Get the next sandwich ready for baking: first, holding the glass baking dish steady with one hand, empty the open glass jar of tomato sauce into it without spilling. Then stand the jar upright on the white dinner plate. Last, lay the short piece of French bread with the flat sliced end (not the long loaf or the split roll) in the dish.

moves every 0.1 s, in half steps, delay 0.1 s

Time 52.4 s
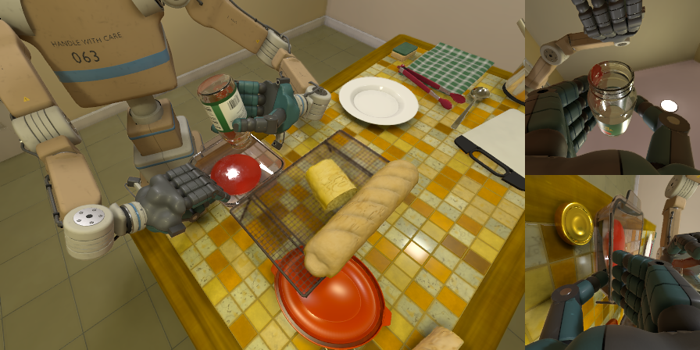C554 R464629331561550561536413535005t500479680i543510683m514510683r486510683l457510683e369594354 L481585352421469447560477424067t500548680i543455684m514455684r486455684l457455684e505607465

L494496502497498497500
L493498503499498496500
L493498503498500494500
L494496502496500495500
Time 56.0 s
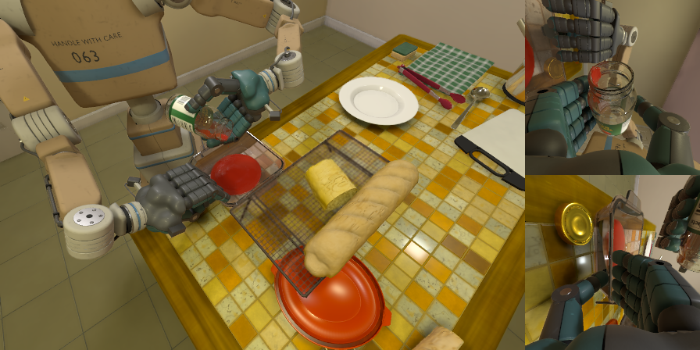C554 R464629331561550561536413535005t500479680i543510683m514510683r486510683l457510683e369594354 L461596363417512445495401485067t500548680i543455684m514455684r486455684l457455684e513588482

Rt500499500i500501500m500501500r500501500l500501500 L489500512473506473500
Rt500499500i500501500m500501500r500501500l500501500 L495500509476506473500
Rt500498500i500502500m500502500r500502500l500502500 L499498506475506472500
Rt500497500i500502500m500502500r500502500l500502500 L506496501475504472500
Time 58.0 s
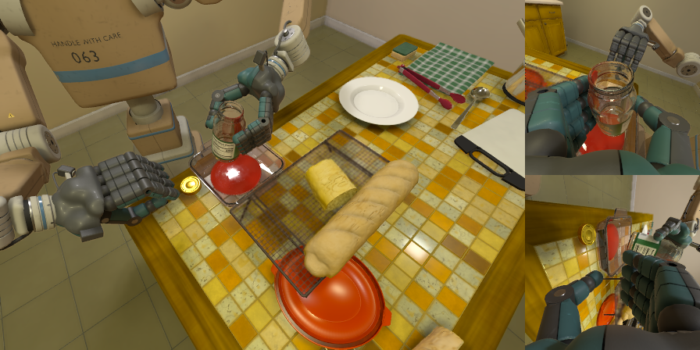C554 R438609319570550551540414530034t500468680i543528684m514528684r486528684l457528684e351604351 L478599355441538429420480556067t500548680i543455684m514455684r486455684l457455684e519560485

R469488494500504500500 L505496503494500492500
R486492499
L499492506
hold
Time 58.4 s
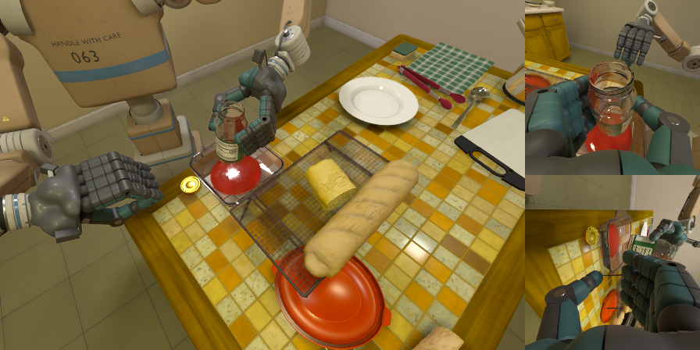C554 R433608317571551549541414529034t500468680i543528683m514528683r486528683l457528684e345606350 L480600355442537427419487557067t500548680i543455684m514455684r486455684l457455684e519560485

hold
hold
hold
L498492510
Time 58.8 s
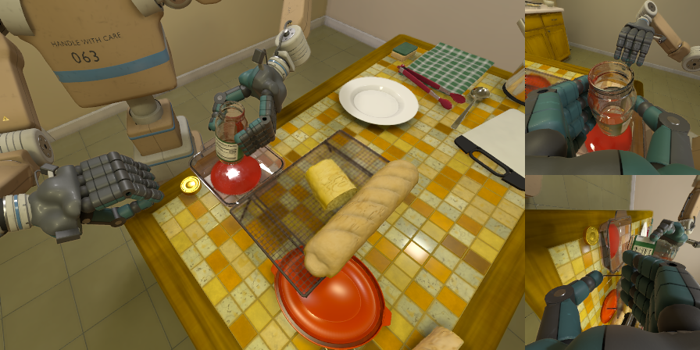C554 R433608317571550549541414529034t500468680i543528684m514528684r486528684l457528684e345606350 L480600354442538427419487557067t500548680i543455684m514455684r486455684l457455684e519560485

R497498500
hold
R496496501
hold
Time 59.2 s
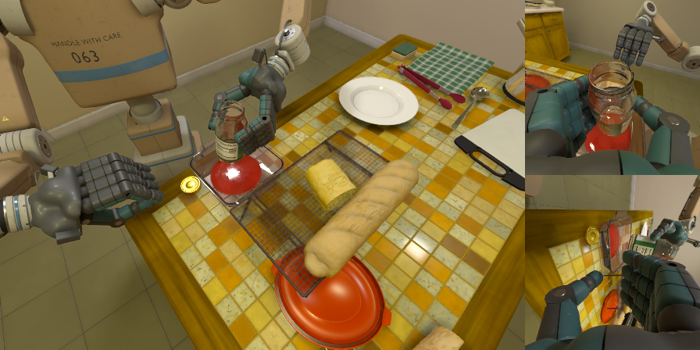C554 R433608317571550549541414529034t500468680i543528684m514528684r486528684l457528684e345606350 L480600355442538427419486557067t500548680i543455684m514455684r486455684l457455684e519558485

R497496503
L499494508
R497498503
Re506488501 Le496526501
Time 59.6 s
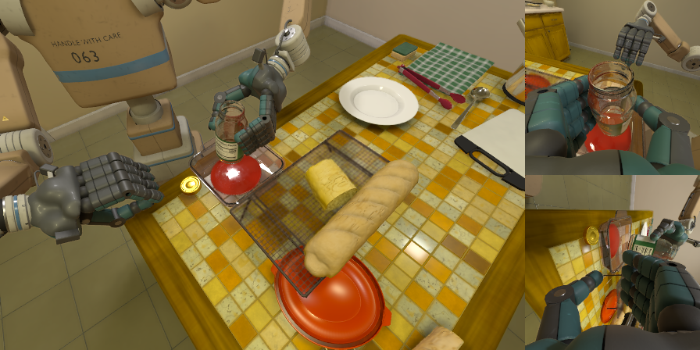C554 R433608317571550549541414529034t500468680i543528684m514528684r486528684l457528683e345606350 L480600355442537427419486557067t500548680i543455684m514455684r486455684l457455684e519558485

Re504480502 Le494540502
Re505476503 L498494507e491544502
R497500503e504474505 Le488546502
Re505470506 L498496504e484546500
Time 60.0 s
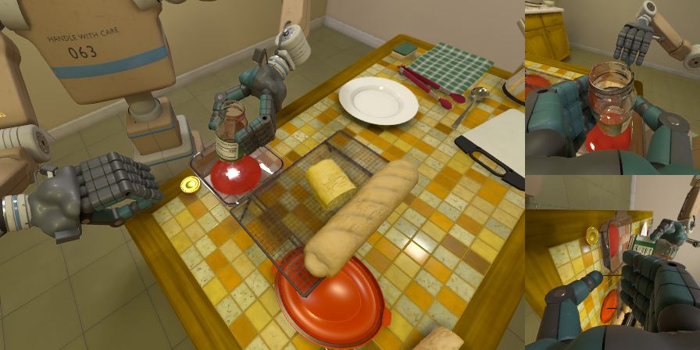C554 R432608317571550549541414529034t500468680i543528684m514528684r486528684l457528684e345603351 L480600355442537427419486557067t500548680i543455684m514455684r486455684l457455684e518562486

Re505466506 Le480544498
Re505464506 Le477540498
Re505460506 Le476534496
Re505458506 Le475530492
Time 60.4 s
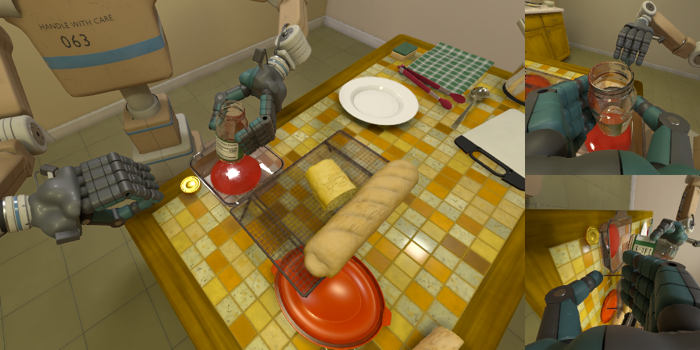C554 R432608317571550549541414529034t500468680i543528684m514528684r486528684l457528684e345598353 L480600355442537427419486557067t500548680i543455684m514455684r486455684l457455684e515569487

Re505458506 Le474524493
Re505456503 Le474520490
Re505456503 Le472516491
Re507454502 Le474512490
